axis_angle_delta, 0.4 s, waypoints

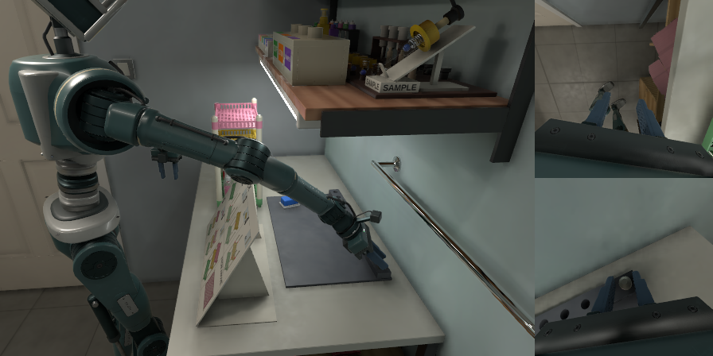R 611 -574 54, 51 -51 -70, -71 -71 0, 31. L 331 270 62, 0 0 -100, 70 -71 0, 46. Base. Camera -88 -990 670, 53 73 -44, 81 -59 0

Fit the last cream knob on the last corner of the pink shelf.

right position: 0.1 -0.1 -0.7; rotation: -0.19 -0.89 0.40 0.1
base: 0.0 0.0 0.0
